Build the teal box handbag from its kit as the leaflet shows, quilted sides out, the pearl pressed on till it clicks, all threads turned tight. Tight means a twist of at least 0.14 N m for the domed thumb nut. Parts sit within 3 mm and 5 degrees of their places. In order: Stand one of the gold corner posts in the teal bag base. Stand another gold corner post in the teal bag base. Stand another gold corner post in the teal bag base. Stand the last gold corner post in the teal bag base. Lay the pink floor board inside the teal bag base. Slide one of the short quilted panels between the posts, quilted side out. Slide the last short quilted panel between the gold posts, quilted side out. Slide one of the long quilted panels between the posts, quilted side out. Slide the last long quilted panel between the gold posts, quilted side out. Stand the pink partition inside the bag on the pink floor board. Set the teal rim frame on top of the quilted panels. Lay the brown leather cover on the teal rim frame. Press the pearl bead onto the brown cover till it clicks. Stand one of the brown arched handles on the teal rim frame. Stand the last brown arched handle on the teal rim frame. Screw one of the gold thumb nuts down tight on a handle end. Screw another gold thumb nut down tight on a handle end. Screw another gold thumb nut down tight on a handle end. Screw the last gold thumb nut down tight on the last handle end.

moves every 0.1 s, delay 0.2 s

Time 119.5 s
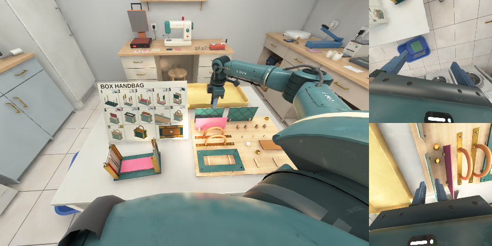C545 R542610393500600501504501400024e586546333 L367540284501600500460501408110e379506213 E471546

R499518499
R499521499
R500520500
R501515500
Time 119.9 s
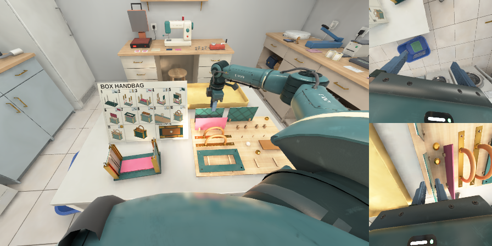C545 R541616393500600500505500400024e585548333 L367540284501600500460501408110e379506213 E471546

R500509500
hold
hold
R500500500500500501476
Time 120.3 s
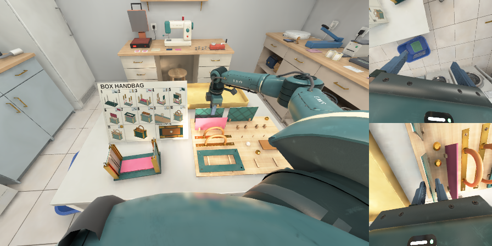C545 R542621393500600500505500400024e584550333 L367540284501600500460501408110e379506213 E471546

hold
hold
hold
hold
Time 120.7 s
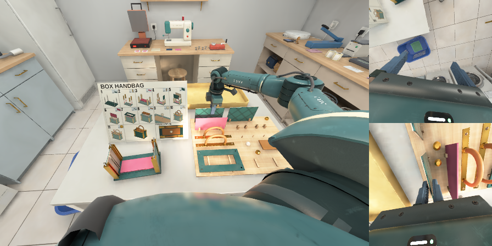C545 R542621393499600500505500400007e584550333 L367540284501600500460501408110e379506213 E471546

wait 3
R500497500
R500492500
R500481500
R499470500
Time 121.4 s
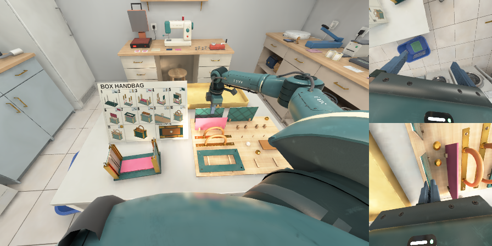C545 R542621393499600500505500400003e584550333 L367540284501600500460501408110e379506213 E471546

R497460498500497500500
R493455495500492500500e504481501
R483454489500483500500
R473454484500475500500
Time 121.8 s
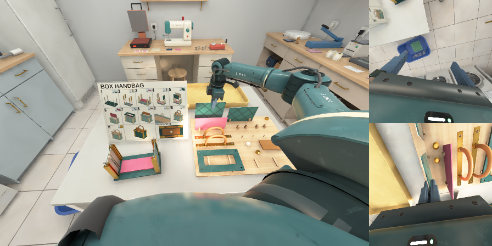C545 R541610393499600500507500400003e586546333 L367540284501600500460501408110e379506213 E471546

R464454478499466500500
R459454475499461500500
R457456474500459500500
R457460474500458500500
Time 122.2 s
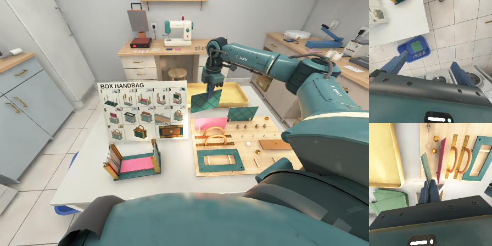C545 R531590386499600499541500409003e585539334 L367539284501600500460501408110e379505213 E471546

R457470473499458500500
R457480473499459500500
R457490473500459500500
R457497474500458501500
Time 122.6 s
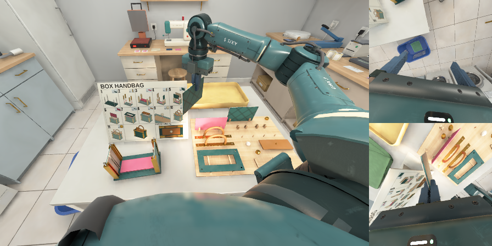C545 R513573375500600499586500449003e576534338 L367539284501600500460501408110e379505213 E471546

R457500474500458501500
R457501474500458500500
R457500473500458500500
R458500473499459500500e465495502
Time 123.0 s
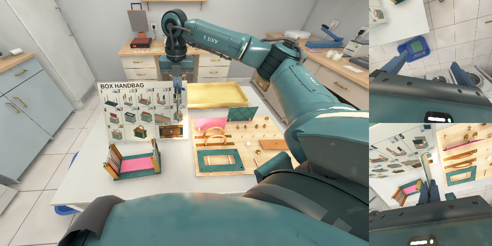C545 R494571364500600499600500508003e564533341 L367539284501600500460501408110e379505213 E471546

R458500474499459501500
R457500474500458501500
R457500474500458500500
R457500474500458500500
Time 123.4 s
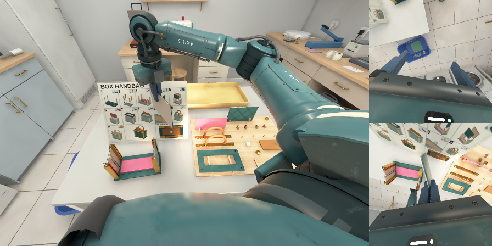C545 R476571352501600499577500564003e549532342 L367540284501600501460501408110e379506213 E471546

R458502474500459501500
R460507474500460501500
R466519478500466501500
R473531484500474501500
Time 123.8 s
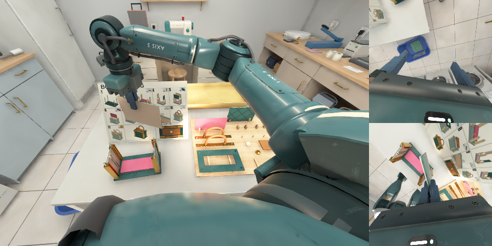C545 R458572341501600499525501597003e531532339 L367540284501600500460501408110e379506213 E471546

R484537490500484500500
R493536495500492500500
R498527499
R500515500
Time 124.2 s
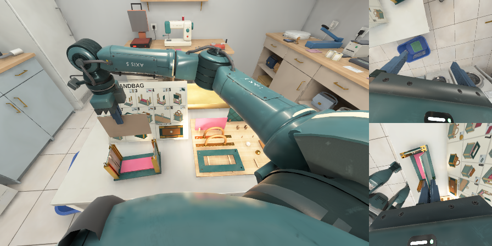C545 R447583334501600499486501599003e521537336 L367540284501600500460501408110e379506213 E471546

R500505500
hold
hold
hold
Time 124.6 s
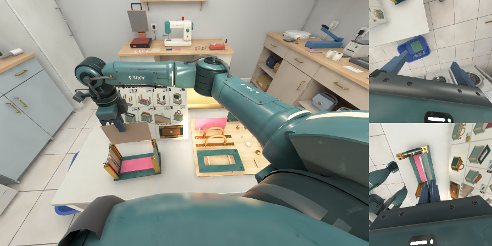C545 R446591333500600499484501599003e521541336 L367540284501600500460501408110e379506213 E471546

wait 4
R500501500
R500502500
R500504500
R500505500
R500505500
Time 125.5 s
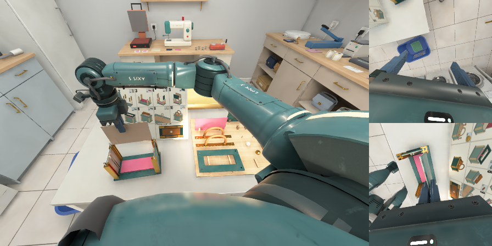C545 R446591333500600499484501599003e521541336 L367540284501600500460501408110e379506213 E471546

R500505500
R500505500
R500505500
R500505500
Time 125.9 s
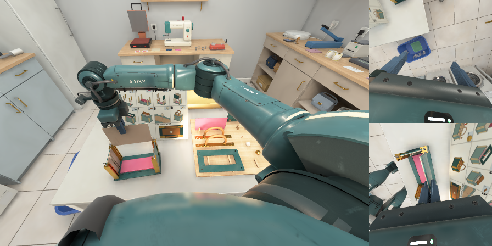C545 R446594333500600499484501599003e521542336 L367540284501600500460501408110e379506213 E471546

R500504500
hold
R500501500
hold
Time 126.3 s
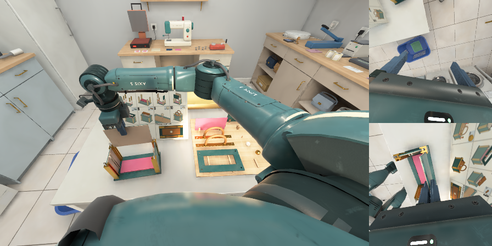C545 R446595333501600499484501599003e521543336 L367540284501600500460501408110e379506213 E471546

hold
hold
R500502500
R500506500
R500514500
